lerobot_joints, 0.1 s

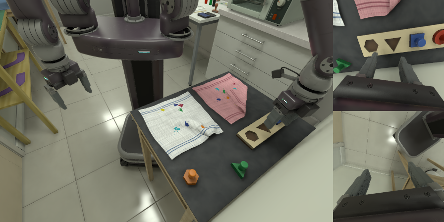R joints -6 10 38 125 -1 7 -54, 300 -164 872, 1 0 -100, -87 50 -1, 94. L joints 48 35 35 68 0 42 -32, 365 530 867, -1 -1 -100, -28 96 0, 55. Torso joints 699. Base. Camera 693 180 1256, -67 -2 -74, -6 100 2
{"right_j1.pos": -5.8, "right_j2.pos": 9.8, "right_j3.pos": 37.8, "right_j4.pos": 124.9, "right_j5.pos": -0.7, "right_j6.pos": 6.9, "right_j7.pos": -53.5, "right_grip.pos": 100, "left_j1.pos": 48.3, "left_j2.pos": 35.2, "left_j3.pos": 35.4, "left_j4.pos": 68.0, "left_j5.pos": 0.0, "left_j6.pos": 41.7, "left_j7.pos": -31.8, "left_grip.pos": 58, "t1.pos": 698.5, "forward.pos": 0.0, "left.pos": 0.0, "turn_left.pos": 0.0}

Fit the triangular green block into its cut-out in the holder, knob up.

{"right_j1.pos": -5.7, "right_j2.pos": 9.8, "right_j3.pos": 37.8, "right_j4.pos": 124.9, "right_j5.pos": -0.6, "right_j6.pos": 6.8, "right_j7.pos": -53.7, "right_grip.pos": 100, "left_j1.pos": 41.5, "left_j2.pos": 36.1, "left_j3.pos": 35.1, "left_j4.pos": 67.5, "left_j5.pos": 0.6, "left_j6.pos": 41.8, "left_j7.pos": -25.5, "left_grip.pos": 58, "t1.pos": 698.5, "forward.pos": 0.0, "left.pos": -0.2, "turn_left.pos": 0.0}
